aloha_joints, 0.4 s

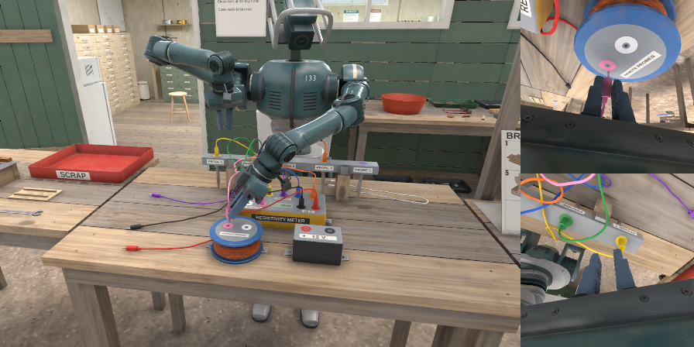R joints 135 51 -118 122 -54 91 28, 317 -210 244, -20 -4 -98, 56 -82 -8, 19. L joints 88 -6 -102 36 -57 53 137, 625 -119 105, 15 -57 -81, 96 27 -1, 14. Torso joints 416. Base. Camera 1358 61 539, -91 -13 -40, -15 99 0
[1.536, -0.101, -1.788, 0.621, -0.991, 0.925, 2.386, 0.12, 2.350, 0.890, -2.059, 2.131, -0.942, 1.592, 0.482, 0.17, 0.416, 0.000, 0.000, 0.000]

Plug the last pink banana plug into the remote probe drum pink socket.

[1.521, -0.117, -1.790, 0.600, -0.993, 0.918, 2.378, 0.00, 2.350, 0.889, -2.058, 2.130, -0.942, 1.592, 0.482, 0.17, 0.416, 0.000, 0.000, 0.000]
